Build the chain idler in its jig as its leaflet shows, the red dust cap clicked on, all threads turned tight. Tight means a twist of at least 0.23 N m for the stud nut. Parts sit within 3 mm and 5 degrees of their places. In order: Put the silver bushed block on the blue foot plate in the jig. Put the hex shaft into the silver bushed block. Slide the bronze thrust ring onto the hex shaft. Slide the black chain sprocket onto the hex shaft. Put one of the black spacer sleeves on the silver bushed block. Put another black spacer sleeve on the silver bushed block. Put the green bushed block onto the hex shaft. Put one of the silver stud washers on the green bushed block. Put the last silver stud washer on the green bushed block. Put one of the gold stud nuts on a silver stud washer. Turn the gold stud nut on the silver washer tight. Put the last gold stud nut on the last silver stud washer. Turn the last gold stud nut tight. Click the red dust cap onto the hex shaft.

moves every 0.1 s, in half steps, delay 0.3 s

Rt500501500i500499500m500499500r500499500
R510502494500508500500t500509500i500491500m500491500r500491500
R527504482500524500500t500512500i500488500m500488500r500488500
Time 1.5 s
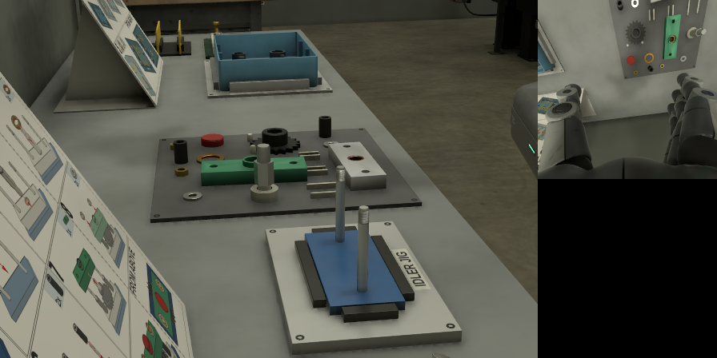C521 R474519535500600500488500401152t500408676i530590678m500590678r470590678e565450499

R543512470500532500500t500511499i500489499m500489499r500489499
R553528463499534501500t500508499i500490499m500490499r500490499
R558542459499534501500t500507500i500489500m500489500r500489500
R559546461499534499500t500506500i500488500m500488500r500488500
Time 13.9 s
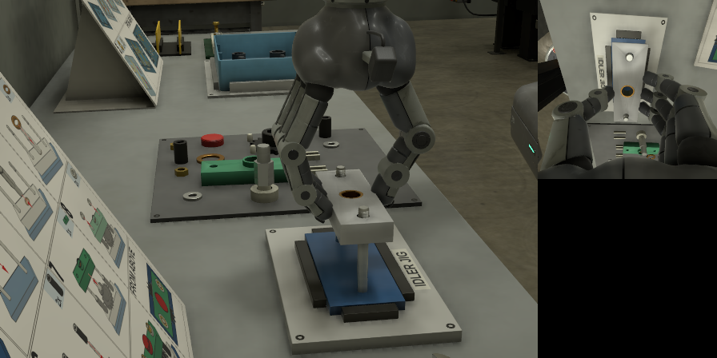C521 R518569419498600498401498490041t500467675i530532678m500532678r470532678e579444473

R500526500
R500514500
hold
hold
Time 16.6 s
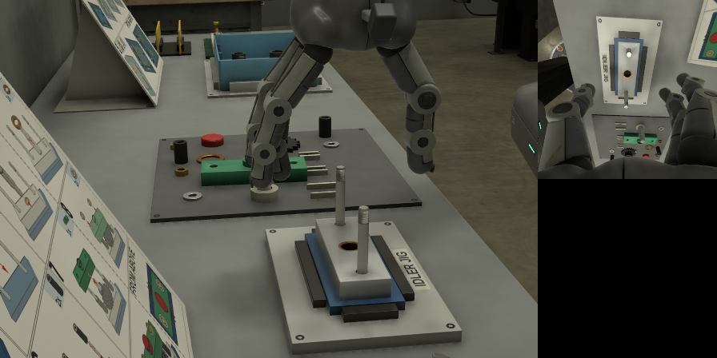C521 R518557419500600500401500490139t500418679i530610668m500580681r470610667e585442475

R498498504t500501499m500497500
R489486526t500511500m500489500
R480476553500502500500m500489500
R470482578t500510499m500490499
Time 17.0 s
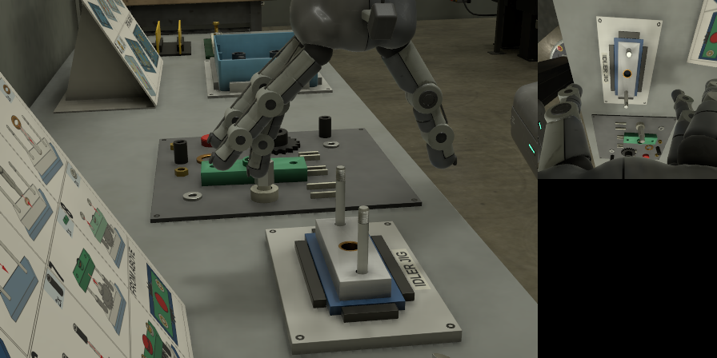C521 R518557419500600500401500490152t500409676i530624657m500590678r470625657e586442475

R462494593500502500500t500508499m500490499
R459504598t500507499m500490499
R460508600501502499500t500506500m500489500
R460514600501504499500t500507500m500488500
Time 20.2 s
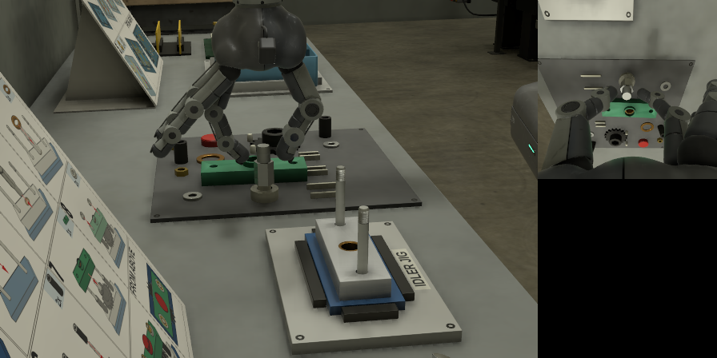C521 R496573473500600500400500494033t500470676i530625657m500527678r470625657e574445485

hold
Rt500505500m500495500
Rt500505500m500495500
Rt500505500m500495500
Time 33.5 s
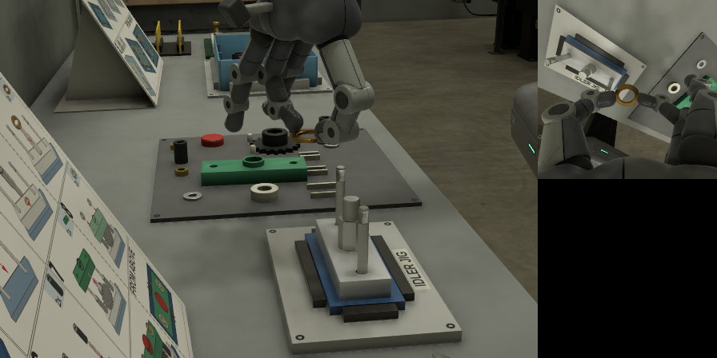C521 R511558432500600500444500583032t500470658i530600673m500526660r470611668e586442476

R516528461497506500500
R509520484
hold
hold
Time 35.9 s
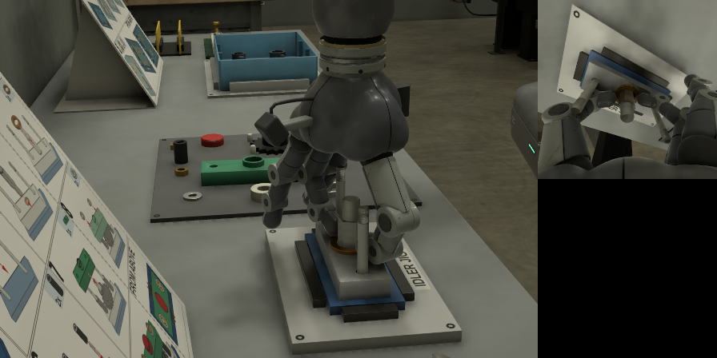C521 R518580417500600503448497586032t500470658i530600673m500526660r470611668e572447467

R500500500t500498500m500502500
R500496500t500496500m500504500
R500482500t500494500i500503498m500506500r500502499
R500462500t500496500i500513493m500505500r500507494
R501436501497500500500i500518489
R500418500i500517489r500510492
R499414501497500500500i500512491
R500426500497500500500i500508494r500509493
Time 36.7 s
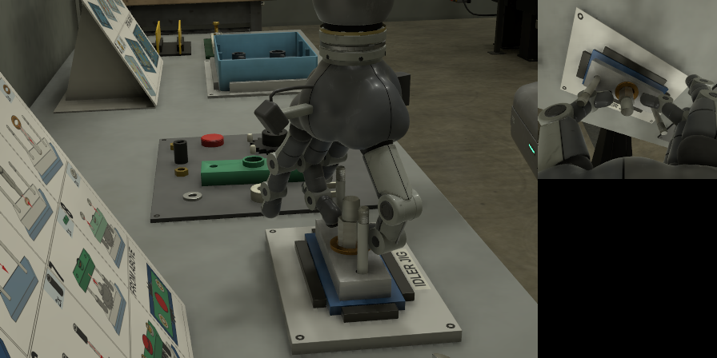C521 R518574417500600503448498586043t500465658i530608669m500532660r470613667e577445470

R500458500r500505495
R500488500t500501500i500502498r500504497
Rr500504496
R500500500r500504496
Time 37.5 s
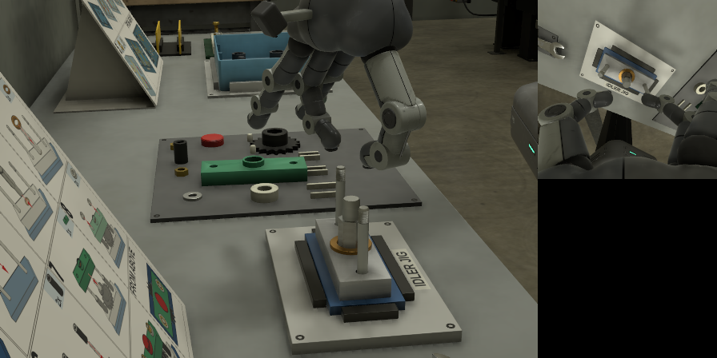C521 R518557417500600500448500586044t500465658i530624657m500532660r470624657e585442473

Rt500454511m500548510
Rt500468503
Rt500482498m500514499
Rt500491498m500504499
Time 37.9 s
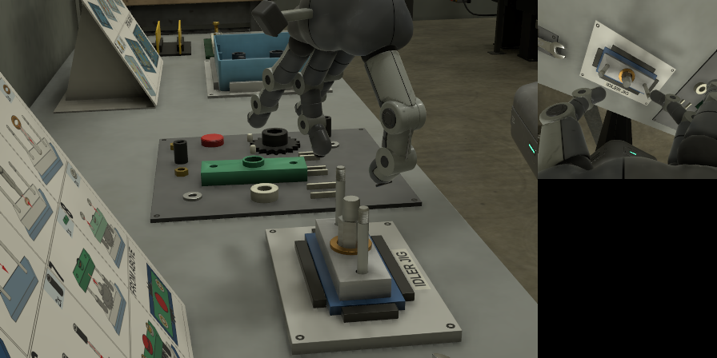C521 R518557417500600500448500586110t500435678i530624657m500568679r470625657e585442473

hold
R500498506t500502499m500496500
R496490528t500511500m500488500
R491482553500502500500m500488500
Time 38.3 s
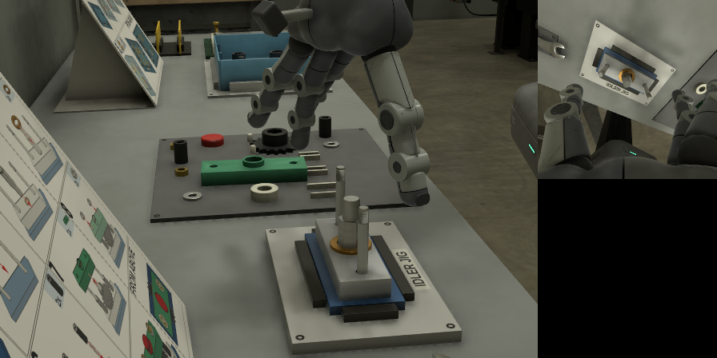C521 R518557417500600500448500586152t500408676i530624657m500590678r470625657e585442473

R487484579t500510499m500489499
R485492594t500508499m500489499
R483500601500502500500t500507500m500489500
R483504601t500506500m500488500
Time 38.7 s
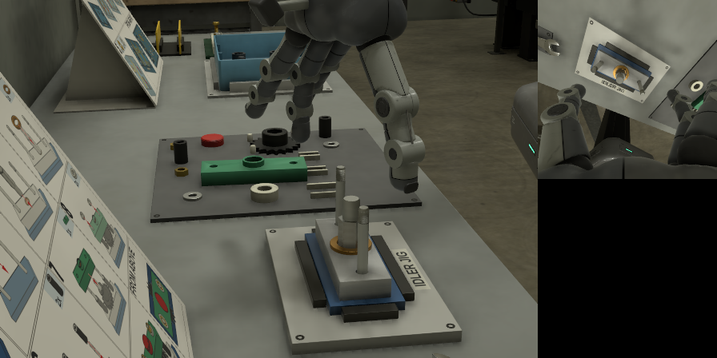C521 R516554425500600500449500586136t500418677i530624657m500578678r470625657e590441476

R483506601t500507499m500487500
R483508601t500508499m500488500
R483508601501502499500t500508499m500488500
R484510600t500509500m500488500
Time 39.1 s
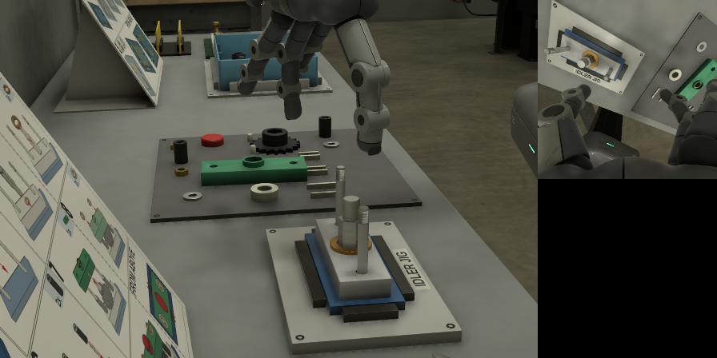C521 R513555448500600499450500586114t500426676i530624657m500564678r470625657e595440480

R484514600t500509500m500488500
R483514601t500510500m500488500
R483514601501502501500t500510500m500495500
R484516600t500510500m500495500
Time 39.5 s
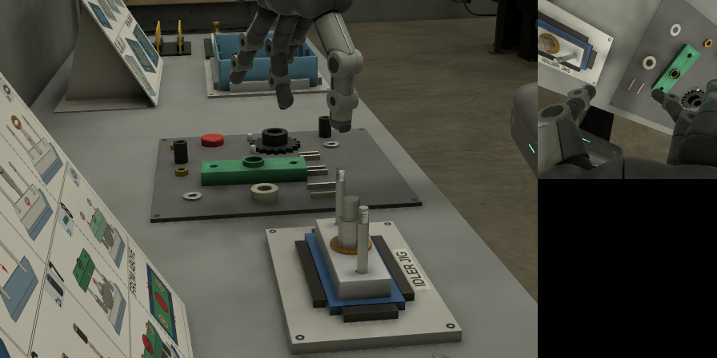C521 R509557470500600499450501587090t500435676i530624657m500549678r470625657e594440483

R484520600t500510500m500496500
R483522598503502500500t500512500
R483524598t500512500m500498500
R484526597501502501500t500502500i500499501m500495499r500498501
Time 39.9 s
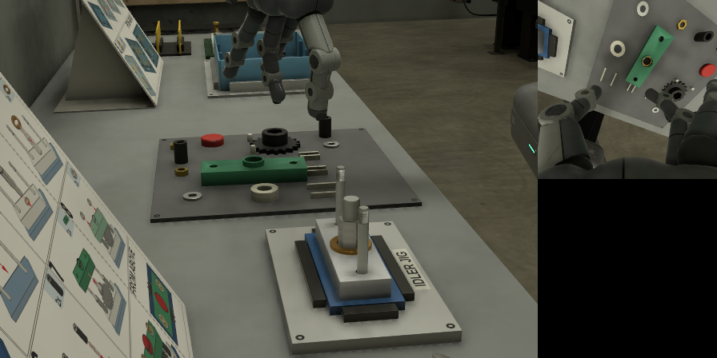C521 R505560492500600499451501587071t500446676i530624657m500541678r470625657e589441486

R486532593t500502500i500501500m500499500r500500501
R487538584t500502500m500498500
R489540563500502500500t500506499i500496504m500495499r500498503
R494538538t500501500i500499501m500501500r500501500
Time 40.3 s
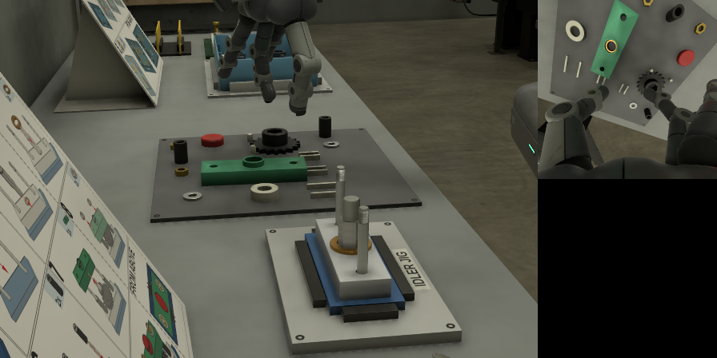C521 R502566514500600499452500588057t500456676i530624657m500536678r470623658e580443491

R498522518t500502500i500501499m500503500
R500506506m500504501
hold
Ri500502498
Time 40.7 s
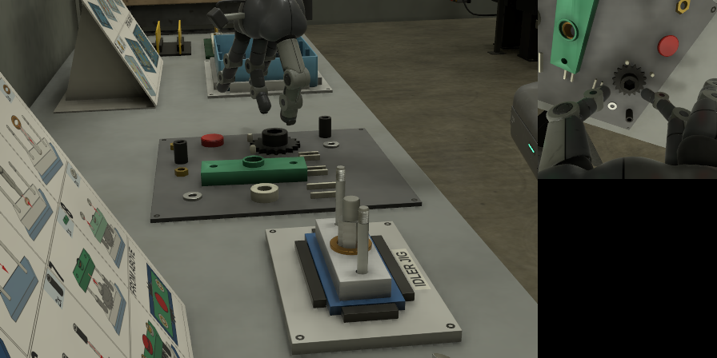C521 R500575526501600499453501588053t500459676i530622659m500535677r470625657e572446495

R499502499
R500516497e494504508
R501532499e487508512
R500538500
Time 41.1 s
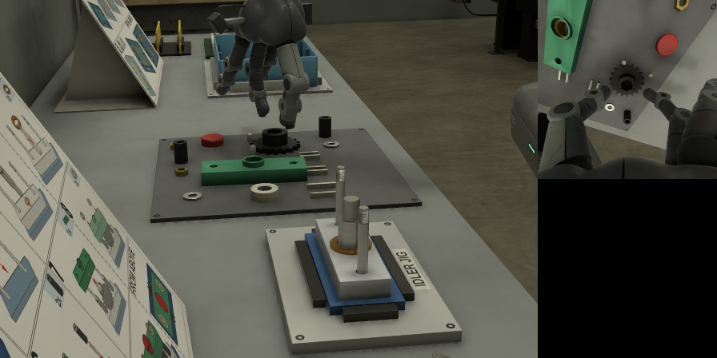C521 R500575526500600499453501588055t500459676i530623659m500538678r470623658e572446495

R500534500
R500518500
hold
R500500500
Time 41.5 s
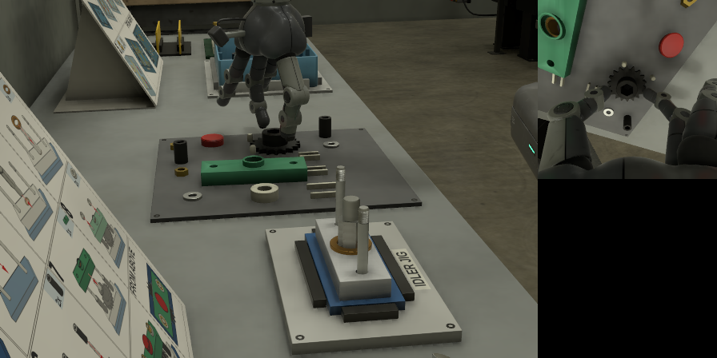C521 R500581526500600499452501588055t500460676i530623659m500538678r470623658e568448497

hold
Rt500504500i500502498m500496500
Rt500505500m500495500
Rm500495500
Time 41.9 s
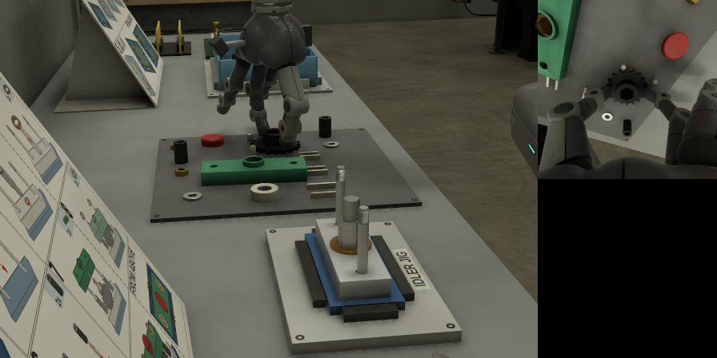C521 R500583526500600499453501588055t500460676i530623659m500538678r470623658e568448497

Rt500505500m500495500
Rt500505500m500495500
Rt500505500m500495500
Rt500505500m500495500
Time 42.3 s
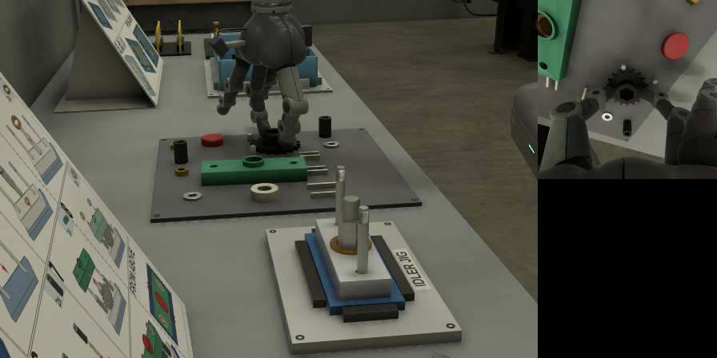C521 R500583526500600499453500588045t500464676i530622660m500532678r470623658e568448497

Rt500499500m500495500
Rt500505499m500492498r500501499
Rt500517495i500499500m500475491r500498502
Rt500529489i500496503m500460481r500494505
Rt500531487i500493506m500456477r500492507
R500496497t500531487i500494504m500455476r500491507
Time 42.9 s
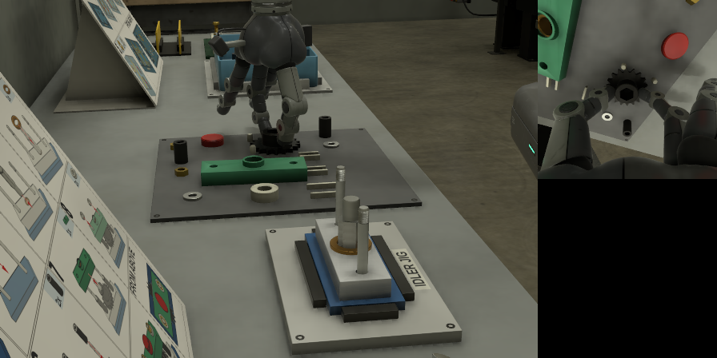C521 R500583526500600499453500588035t500468676i530622660m500527678r470623659e568448497

R502478493i500495503r500493505
R502460482500498500500i500496503r500495504
R507450451501496501500i500492505r500495503
R510450421500494500500
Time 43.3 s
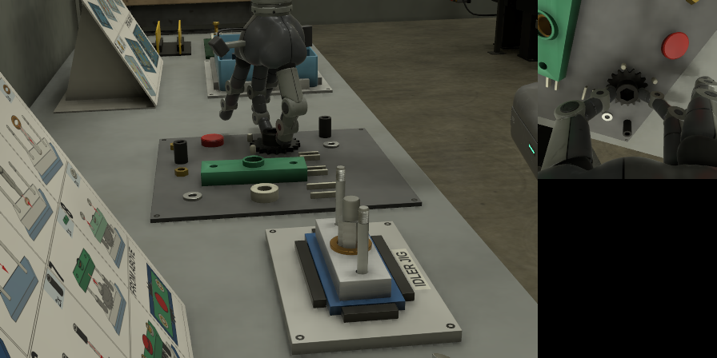C521 R500582526500600500453501588032t500471675i530612668m500526678r470613667e569448496

R515454406500492500500i500497502r500499501
R517458402500492500500i500497501
R519462398499494499500
R517464396499494499500
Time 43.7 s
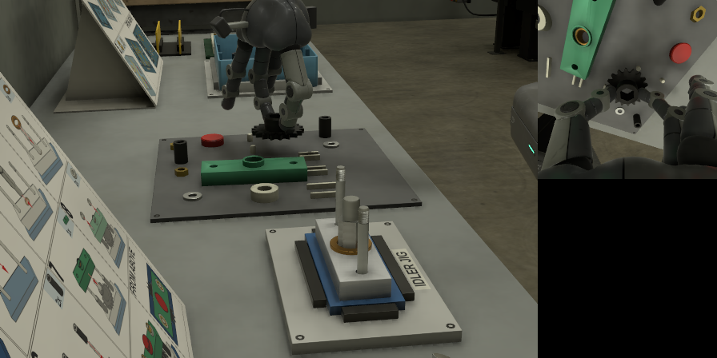C521 R502572513500600500450500587032t500471675i530604672m500526678r470603673e580444490

R517468396499494499500t500530488i500496502
R517470396499494499500i500495502
R517472396499492499500
R516472395500492500500i500496502r500501499
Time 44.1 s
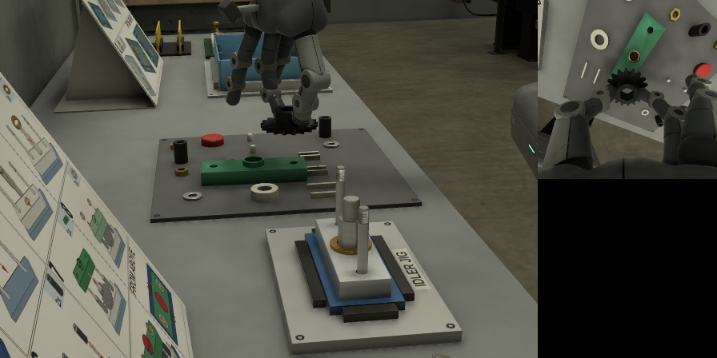C521 R506564491500600500445500584032t500471675i530601673m500526678r470606671e590441485

R516474395500494500500
R519476395499494499500
R518478393497494500500
R518480393497494500500
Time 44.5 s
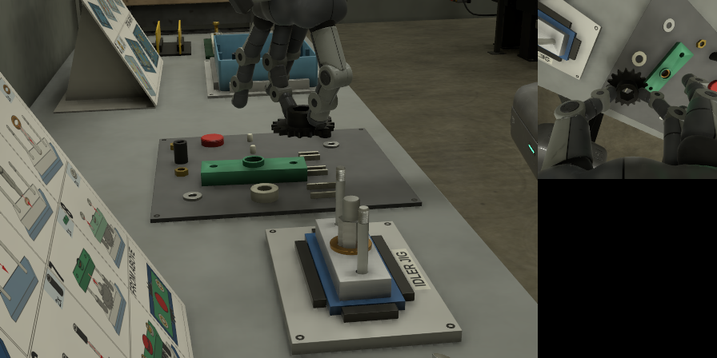C521 R509559467500600501441499581032t500471675i530596676m500526678r470605672e594440482

R519482395499494499500
R518486393499492499500
R516494395497492500500
R517502402499494501500
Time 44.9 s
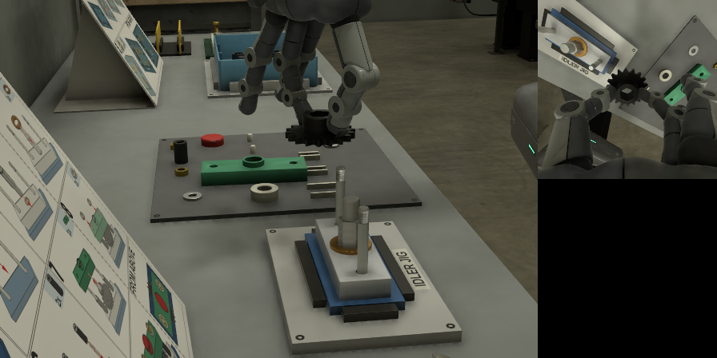C521 R514554444500600500438499578032t500471675i530595676m500526678r470603674e594440479

R513516427500494500500
R508524452499494499500
R503518479
hold
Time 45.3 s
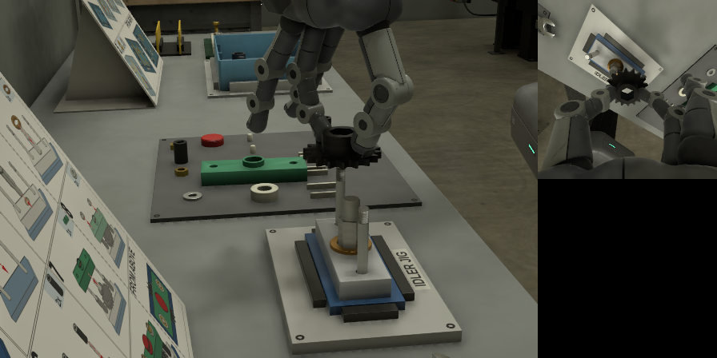C521 R517554422500600501434499575032t500471675i530595676m500526678r470603674e587442475

hold
R501496501499500501500
R500498500
hold
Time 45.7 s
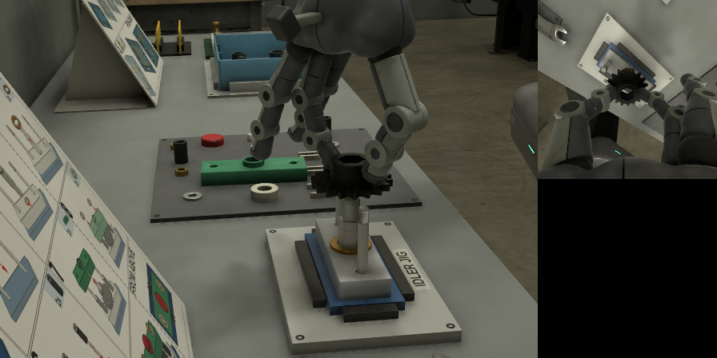C521 R518557417501600500432500574032t500471675i530595676m500526678r470603674e585443473

R500500500
R500510500500504503500
R500522500500506506500
R501524501500504503500
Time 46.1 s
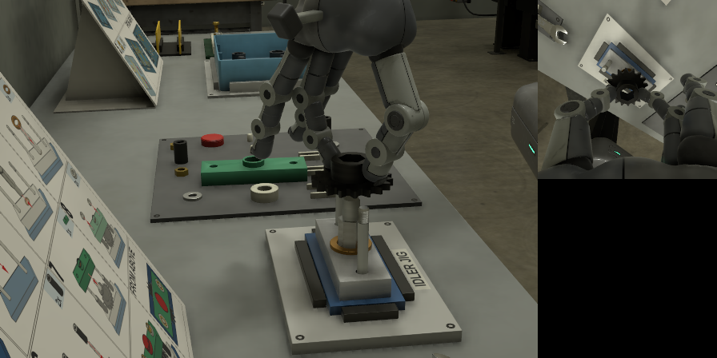C521 R518557417500600500432500574032t500471675i530595676m500526678r470603674e585442474

R500522500
R500524500
R501526501
R501526501
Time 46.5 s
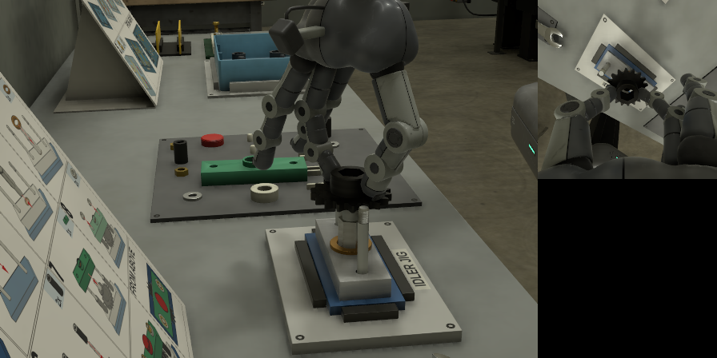C521 R518562417498600500435499576032t500471675i530595676m500526678r470603674e584443473

R499526501
R500528500
R500526500
R500514500
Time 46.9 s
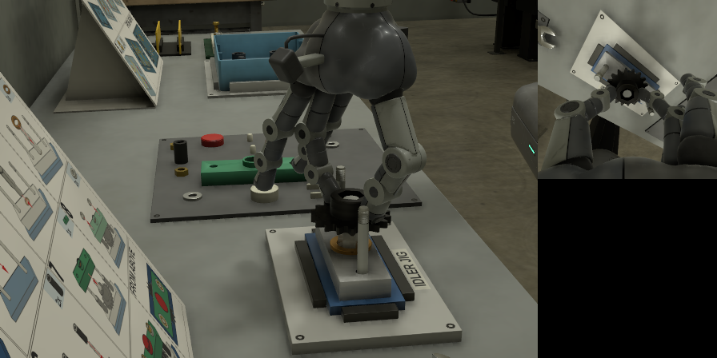C521 R518568417498600500435499576032t500471675i530595676m500526678r470603674e580444471

hold
hold
R500502500t500523492m500464484r500504498
Rt500508498m500487496r500502499
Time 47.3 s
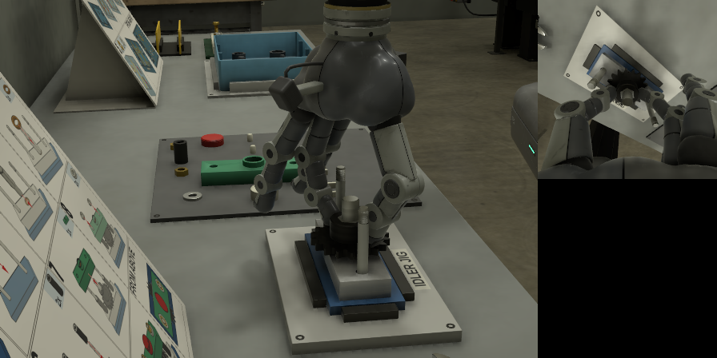C521 R518573417498600500435499576032t500471675i530595676m500526678r470603674e578445470

R500500500t500499500m500501500r500499500
R500496500t500498500m500502500r500498501
R500482500t500497500m500502500
R500464503t500496500m500503500
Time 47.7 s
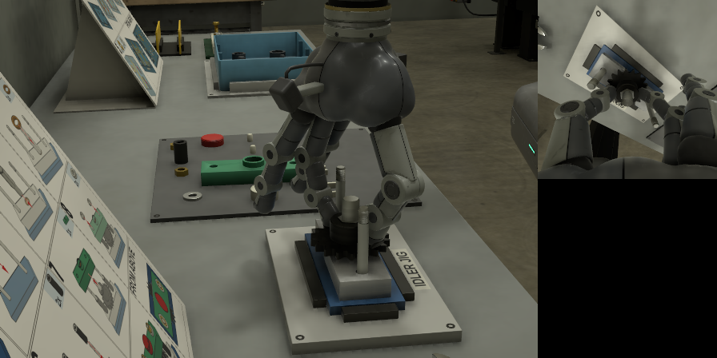C521 R518573417498600500435499576034t500470675i530595676m500528678r470604673e578445470

R502442514500494500500t500492500i500514492m500508500r500511493
R503430530500490500500t500494500i500522487m500507500r500514491
R501436558500486500500i500523485r500515489
R501454585501484499500i500515489r500510492
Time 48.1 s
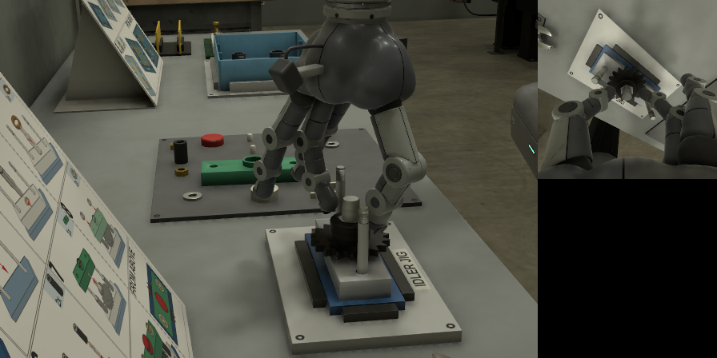C521 R518565418498600500433499574043t500465675i530598675m500532678r470605672e583443473

R500472599500484497500i500509493r500509493
R501484603500484497500i500506495r500508493
R502494605501484499500r500505496
R502500605501484499500r500503497
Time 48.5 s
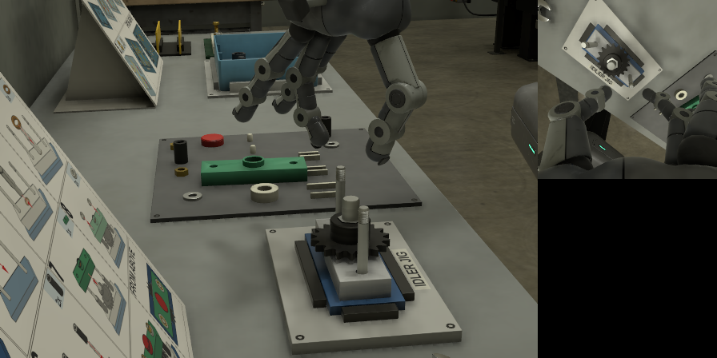C521 R518554435498600499425499566052t500461675i530621660m500537678r470619662e596440479

R502504605501484499500
R501508606503484500500r500502498
R501510603503484500500r500504496
R501514603503484497500
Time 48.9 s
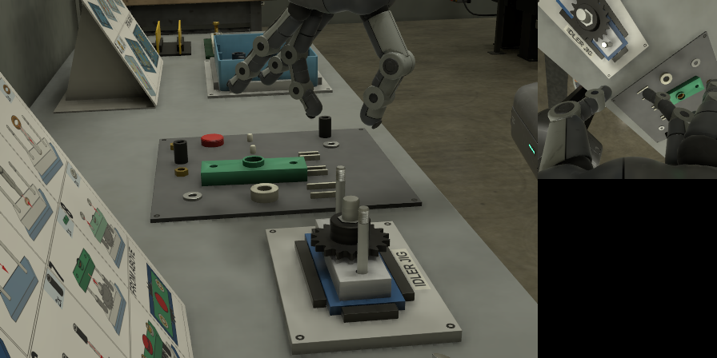C521 R519554458499600498417500556052t500461675i530624657m500537678r470622660e604439482

R501516603501484499500
R501518603503484500500
R503518602503484500500r500503497
R503520602501484499500
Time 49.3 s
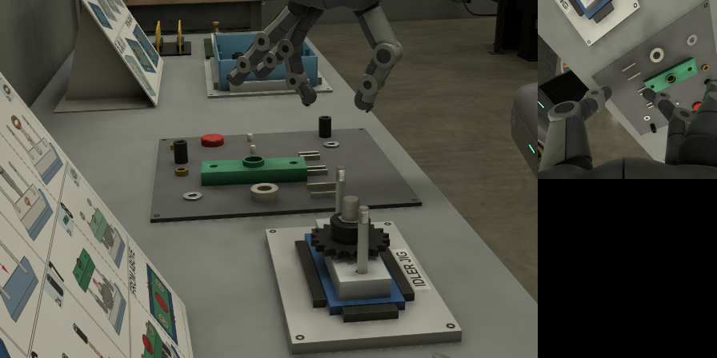C521 R519557481499600498411500545052t500461675i530624657m500537678r470622659e606439484

R501522603501484499500r500503497
R501522603503484500500
R501524601503484500500
R501528601503484500500
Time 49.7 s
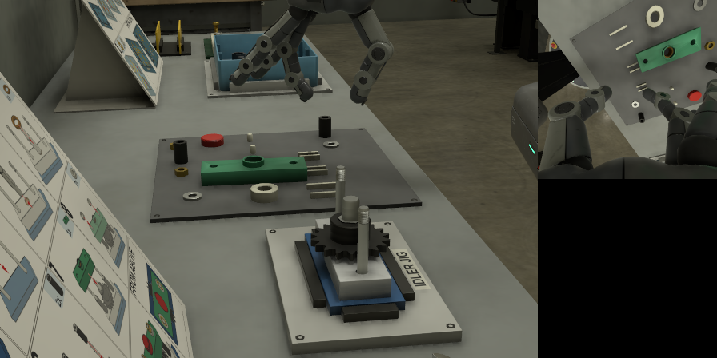C521 R519561504500600498406500533052t500461675i530624657m500537678r470621660e601440486

R500530599503486500500r500503497
R502532592503486500500
R501530574503484500500
R500528551501486501500r500503497
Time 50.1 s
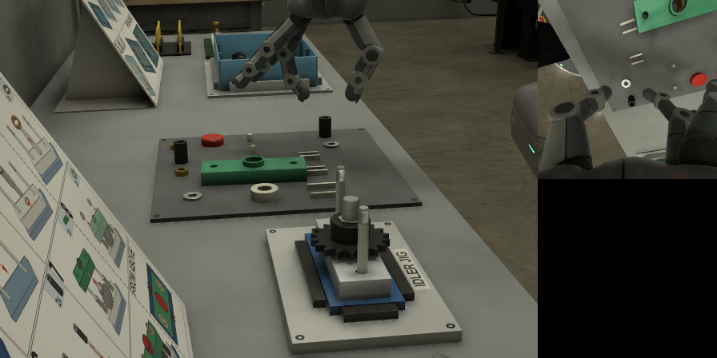C521 R519568526500600499402500522052t500461675i530624657m500537678r470621661e591441490

R501516526501492501500
Rr500503497
Rr500503497
Rr500503497
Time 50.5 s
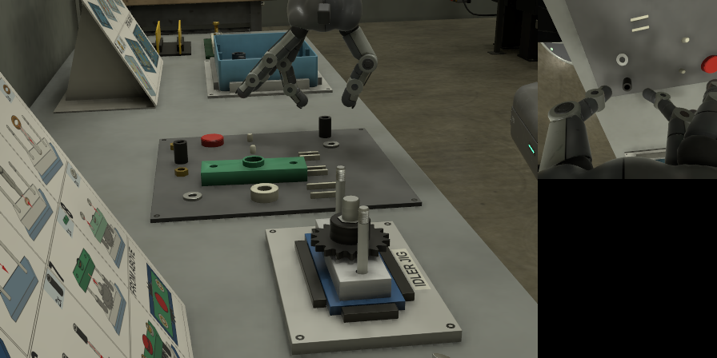C521 R520573538500600499401500512052t500461675i530624657m500537678r470619662e584443495

R499502501t500503501m500496500r500507494
R500508500t500504501m500495500
R500516500t500504500m500495500
R499522499t500505500m500495500r500503497
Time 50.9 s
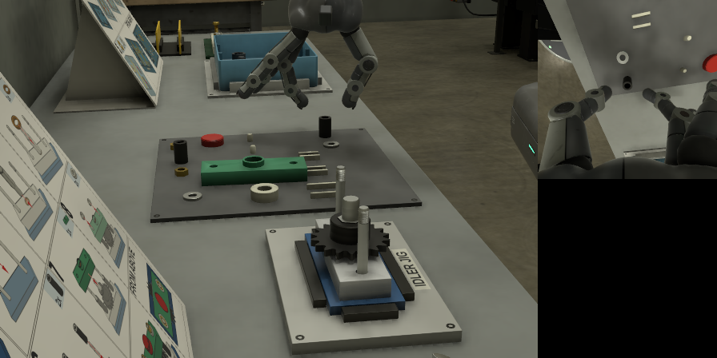C521 R520573538500600500401500512051t500462675i530624657m500536678r470618663e584443494

R499524499t500505500m500495500
R500528500t500502500m500499500
R500530500t500508498i500498502m500488497r500498502
R500522500t500502500i500501500m500499500r500501500
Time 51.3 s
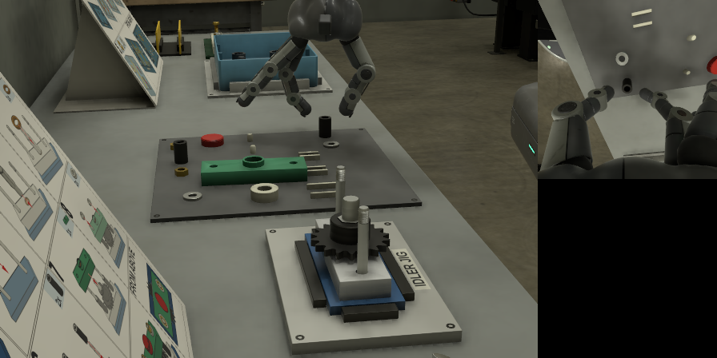C521 R520578538500600500401500512039t500467676i530624657m500530678r470624657e581444495

Rt500508498i500497502m500489497r500497503
Rt500499501i500501499m500504501r500500499
hold
Rt500502501i500504496m500500502
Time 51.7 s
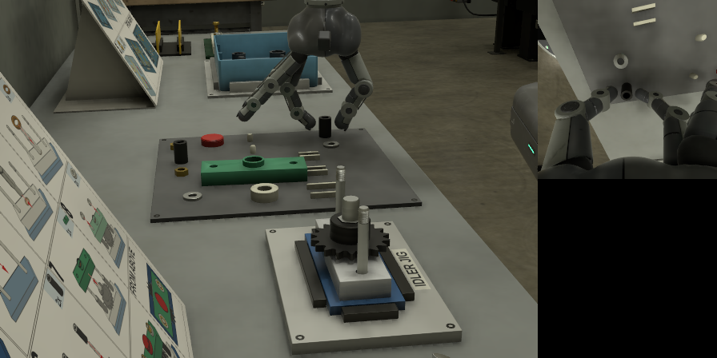C521 R520582538500600500401500512029t500472675i530624658m500524677r470624658e578445497

Rt500504501
Rt500505500
Rt500505500m500495500
Rt500506500m500495500
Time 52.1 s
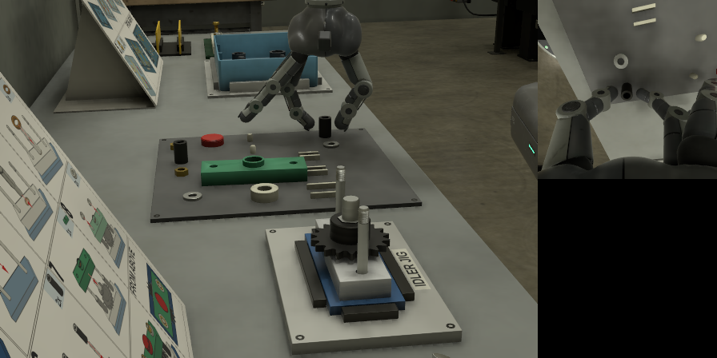C521 R520582538500600500401500512027t500473676i530621660m500523678r470619662e578445497

Rt500505500m500495500
Rt500505500m500495500
Rt500506498i500504496m500491497r500505496
Rt500517492i500501499m500474487r500502498
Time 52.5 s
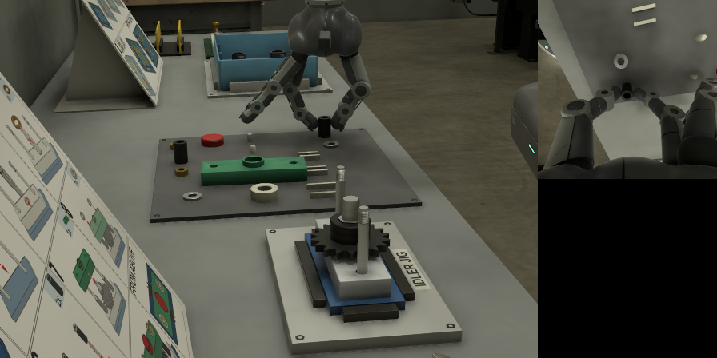C521 R520582538500600500401500512016t500479676i530620661m500519679r470619662e578445497

Rt500527486i500498502m500459476r500498502
R500496500t500529485i500495504m500456473r500493505
R500480494i500494505m500456473r500493505
R499464484i500493505r500493505
R500456455500498500500i500494504r500492505
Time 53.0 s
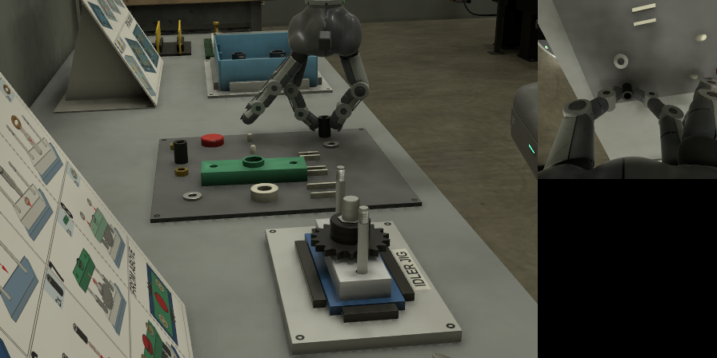C521 R520582538500600500401500512012t500481675i530617663m500517678r470618663e578445496

R499458426r500492505
R498462408
R497464401500498500500i500502498r500493504
R496468399
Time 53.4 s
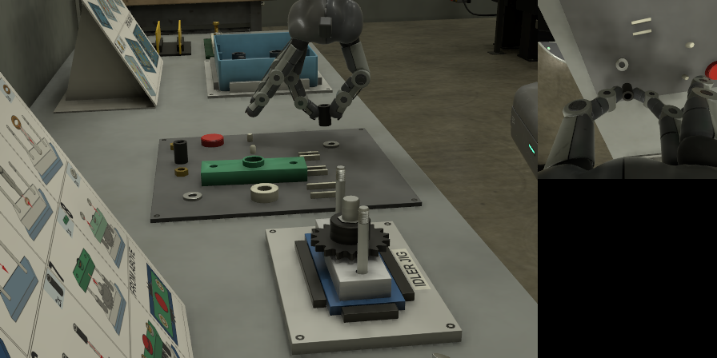C521 R520574531499600500401499511012t500482675i530607671m500517678r470608670e587442492

R497472398499500501500
R497474398499500501500r500497501
R497474398499498501500
R497474398r500497501
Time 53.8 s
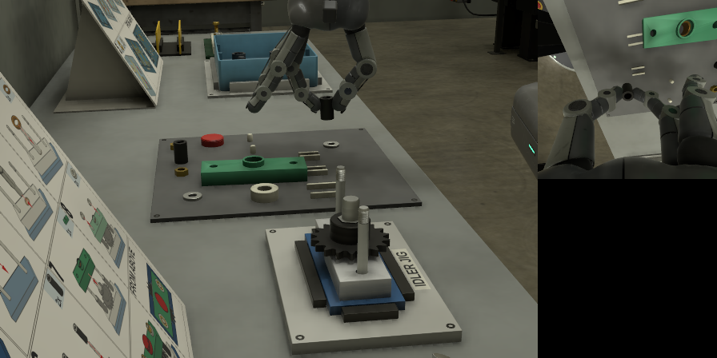C521 R519567509499600501401499510012t500482675i530602674m500517678r470601674e598440487

R497476398499498501500r500496501
R497476398
R497478398
R496480396
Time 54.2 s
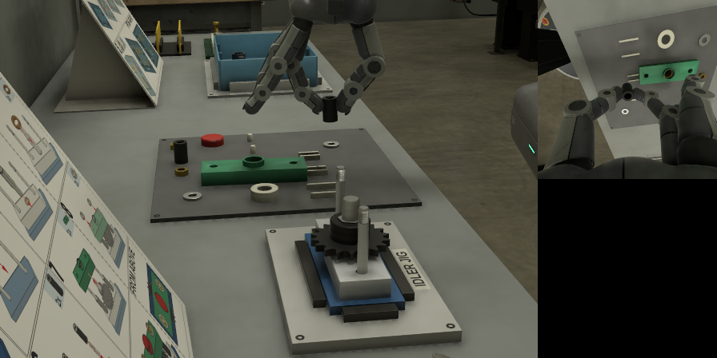C521 R518561487497600501401497510012t500482675i530602674m500517678r470597675e604439484

R496480396499498501500
R498482395
R498484395499498501500
R496486399
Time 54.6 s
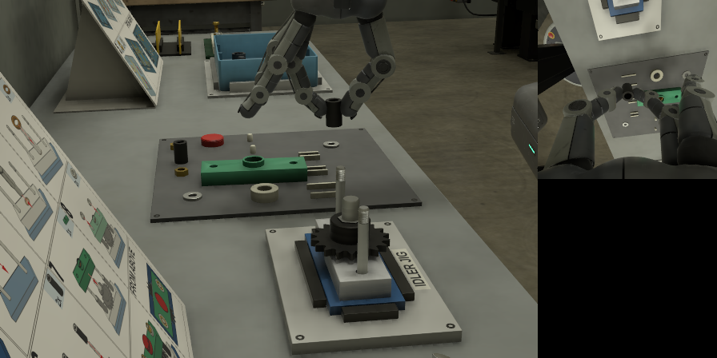C521 R518556464497600501400497509012t500482675i530602674m500517678r470594676e604439482

R498490405499498501500
R499498423
R499506445
R499504472
